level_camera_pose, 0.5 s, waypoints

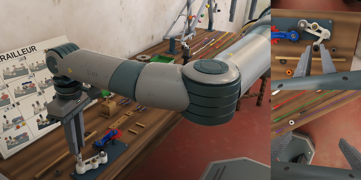R 605 314 1490, 0 100 0, 93 0 37, 128. L -165 475 569, 0 100 0, -40 0 -92, 22. Base. Camera 1323, 0 46 89, 100 0 0
R651579622500600500593500537128 L459619392500600500460500408022 B500500500

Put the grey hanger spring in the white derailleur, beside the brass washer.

L454613389500600500537500407022
